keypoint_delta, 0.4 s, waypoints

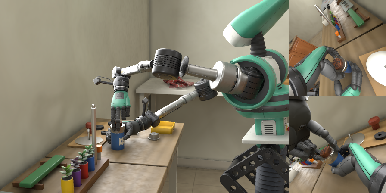R -111 457 1454, -21 25 -95, -98 0 21, 47, tips 15 14 124, 22 76 125, 4 77 125, -12 77 122, -27 73 109. L -111 406 1451, 2 100 1, 2 -1 100, 60, tips 15 -8 124, 24 -83 125, 6 -83 126, -10 -43 55, -22 -42 50. Base. Camera 1364, 0 19 98, 100 0 0

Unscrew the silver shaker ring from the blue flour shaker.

R500502500486500503515500497t500530493i499484497m500490498r500497500l500500500 L500499501564499476435501521t500503500i500496500m500496500r500501505l500502504 B500500500
